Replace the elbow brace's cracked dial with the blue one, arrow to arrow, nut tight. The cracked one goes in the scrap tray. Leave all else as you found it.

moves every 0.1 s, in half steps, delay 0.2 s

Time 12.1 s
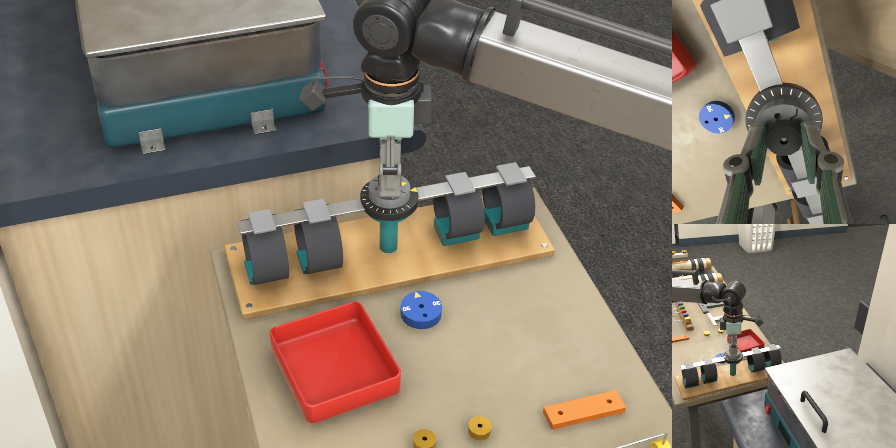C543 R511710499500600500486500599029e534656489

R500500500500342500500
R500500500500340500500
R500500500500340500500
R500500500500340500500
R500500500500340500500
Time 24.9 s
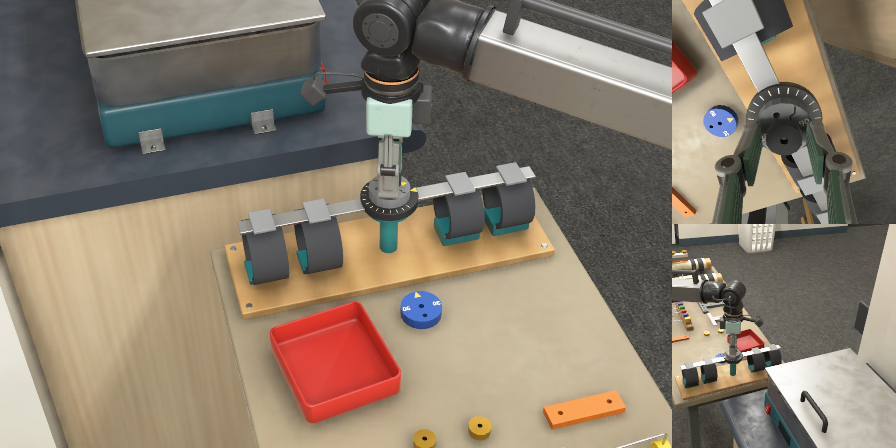C543 R511709499500600500515500599038e534655489

hold
hold
R500500500500486500482
R500500500500466500500
R500500500500424500500
R500500500500386500500
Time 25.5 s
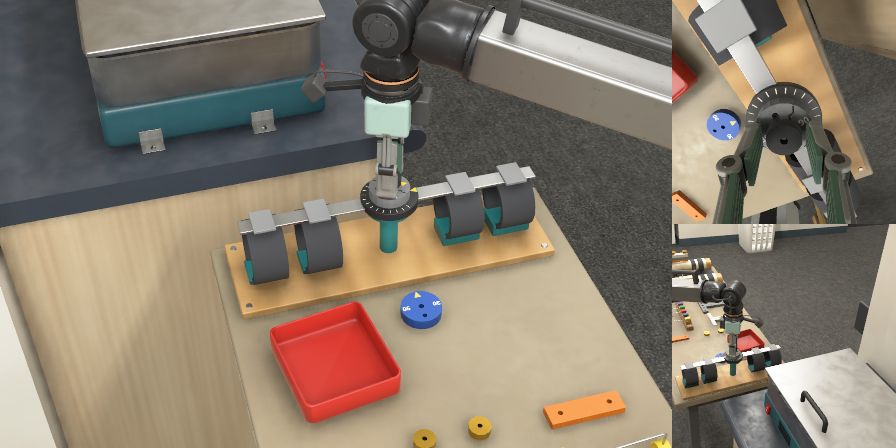C543 R511709499500600500513500599028e534655489

R500500500500358500500
R500500500500346500500
R500500500498342501500
R500500500498340501500
R500500500498340501500
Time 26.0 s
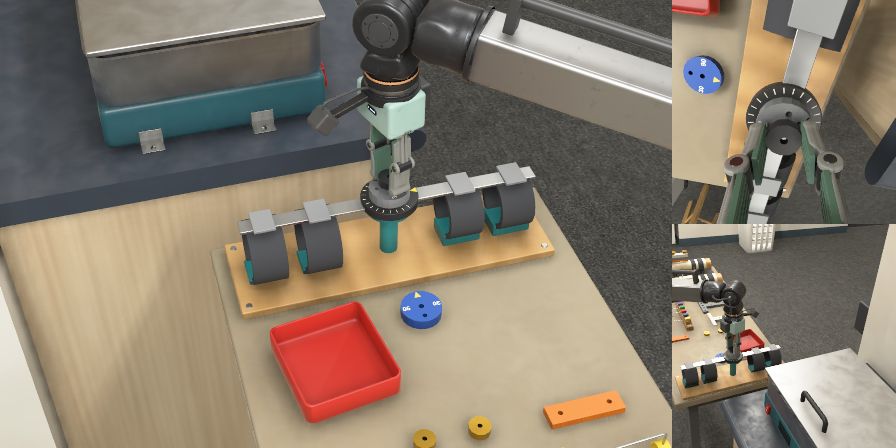C543 R511709499500600500438500578028e534655489

R500500500500340500500
R500500500500340500500
R502500499500340500500
R502500499500340500500
R502500499500340500500
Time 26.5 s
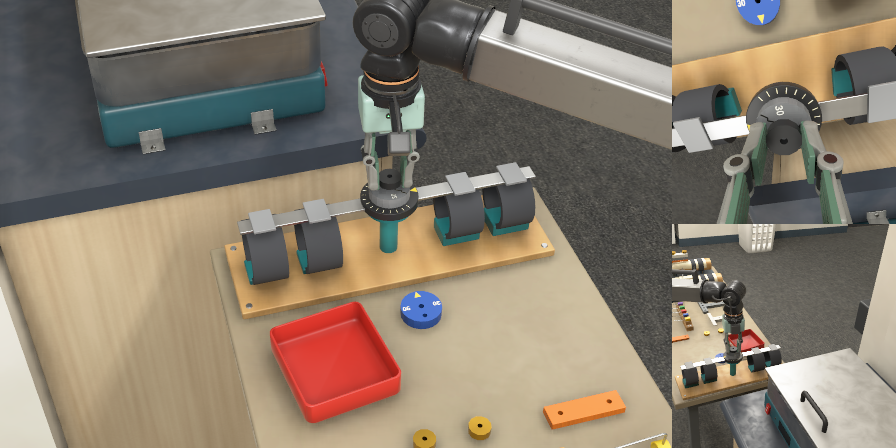C543 R511709499500600500402500479028e534655489

R502500499500340500500
R502500499499340498500
R502500499499340498500
R502500499499338498500
R502500499500338500500
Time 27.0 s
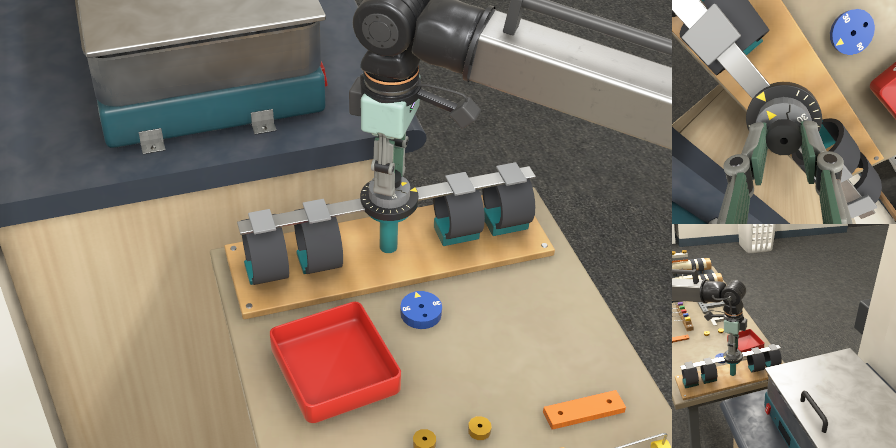C543 R511709499500600500476500403028e534655489

R502500499500340500500
R500500500499340498500
R500500500499340498500
R500500500500340500500
R500500500500340500500
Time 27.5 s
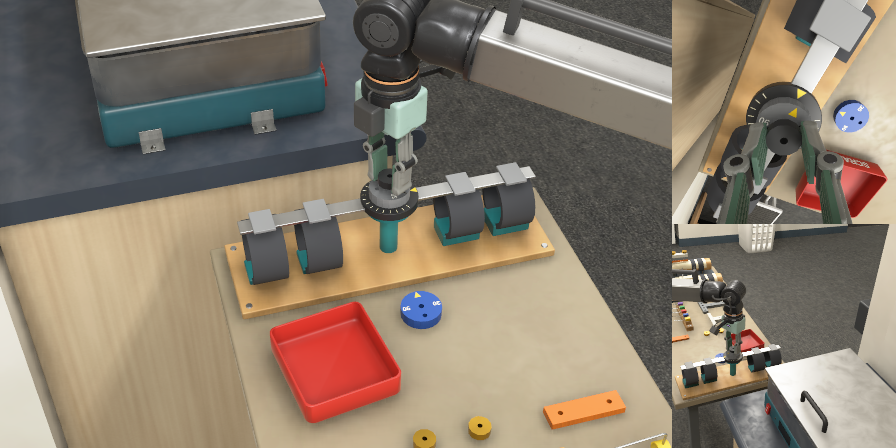C543 R511709499500600500577500436028e534655489

R500500500500340500500
R500500500500342500500
R500500500500350500500
R500500500500368500500
R500500500500408500500
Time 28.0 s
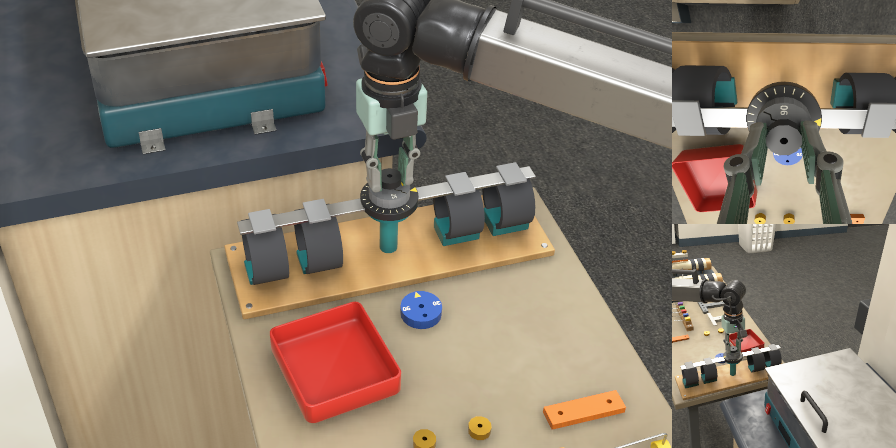C543 R511709499500600500591500541028e534655489

hold
hold
R500500500500494500500
hold
hold
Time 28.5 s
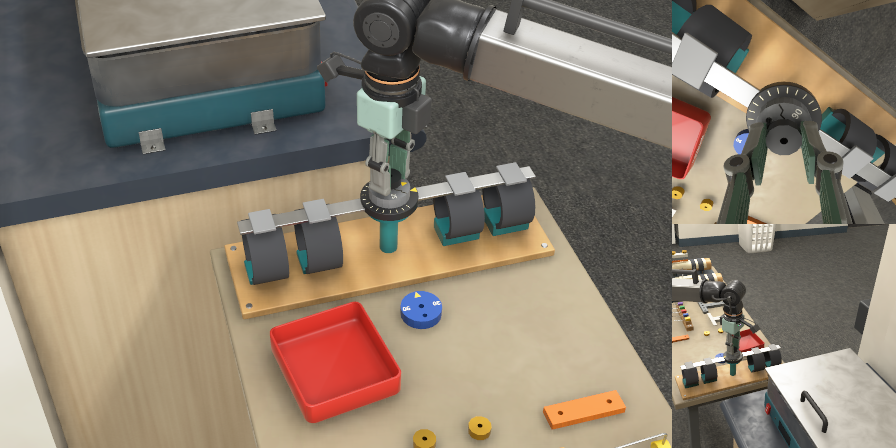C543 R511709499500600500560500580028e534655489

hold
R500500500500514500510
R500500500500534500500
R500500500500576500500
R500500500500614500500
R500500500500642500500
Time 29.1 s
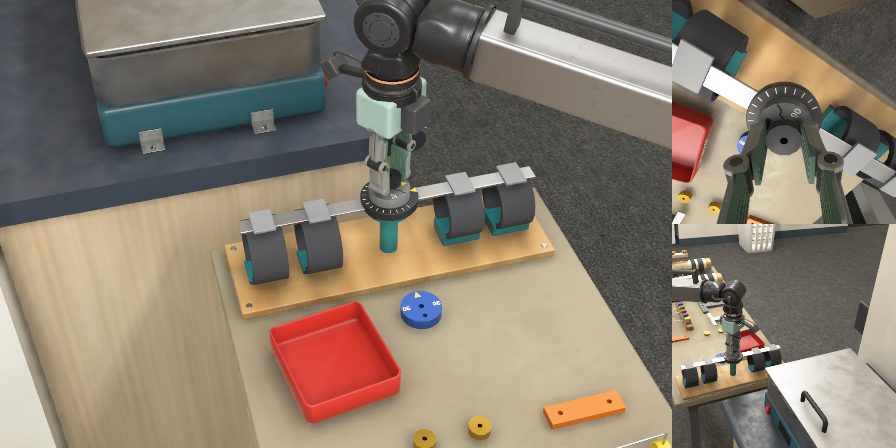C543 R511709499500600500568500573034e534655489

R500500500500654500500
R500500500499658498500
R500500500499660498500
R500500500500660500500
R500500500502660499500
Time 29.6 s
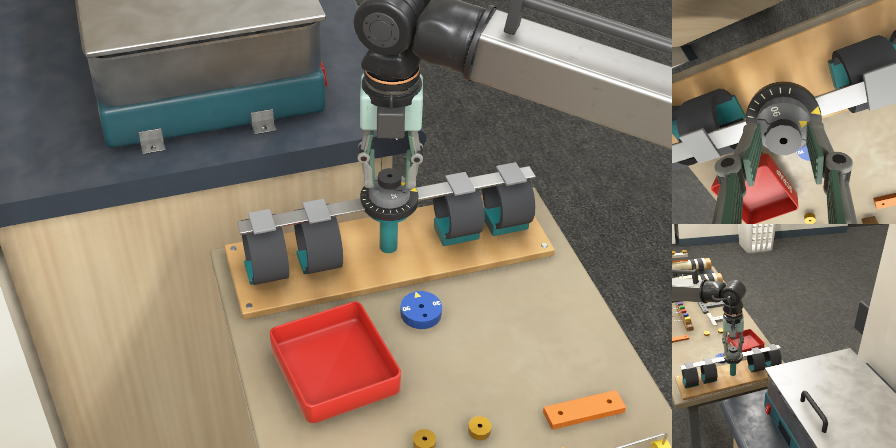C543 R511709499500600500599500484038e534655489

R500500500502660499500
R500500500500660500500
R500500500500660500500
R500500500500658500500
R500500500500652500500
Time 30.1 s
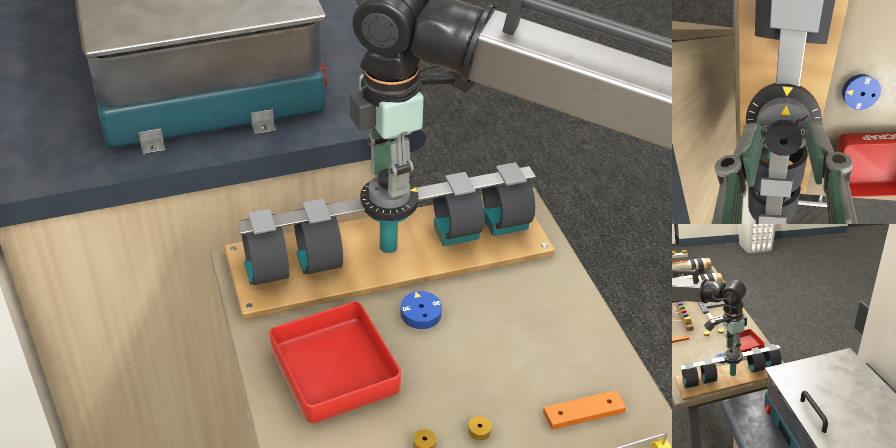C543 R511709499500600500529500404038e534655489

R500500500500638500500
R500500500500598500500
R500500500500554500500
R500500500500522500500
hold
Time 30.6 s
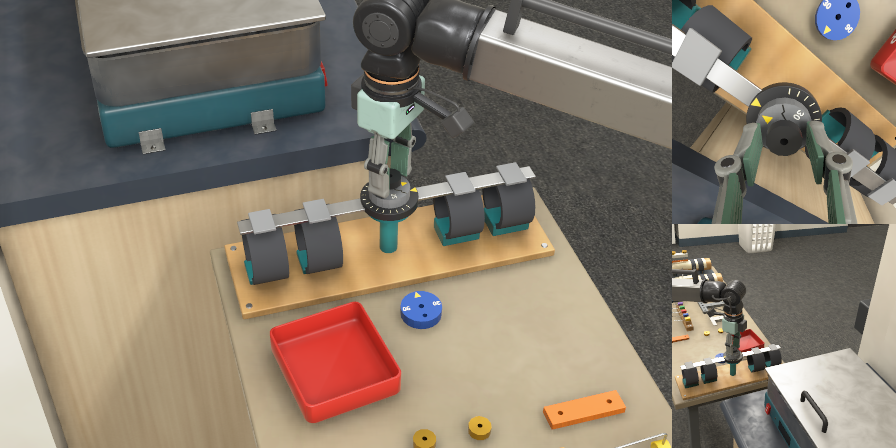C543 R511709499500600500441500420038e534655489

hold
hold
R500500500500484500482
R500500500500464500500
R500500500500424500500
R500500500500386500500
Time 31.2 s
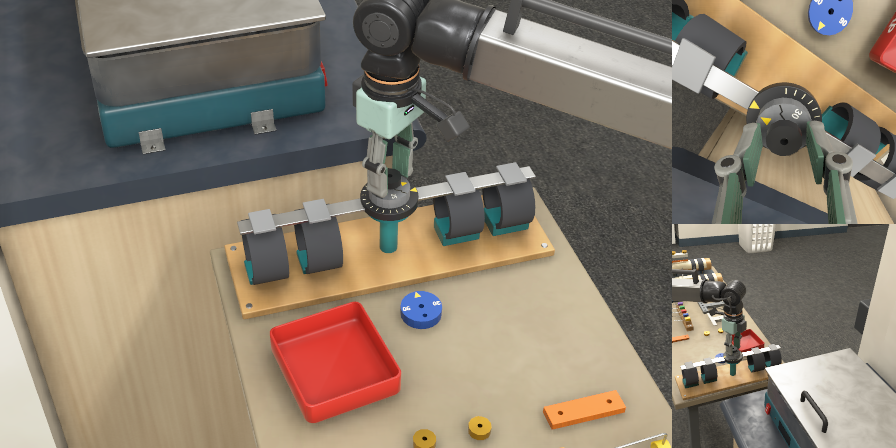C543 R511709499500600500437500422038e534655489

R500500500500360500500
R500498500500346500500
R500498500500342500500
R500498500500340500500
R499498498500340500500
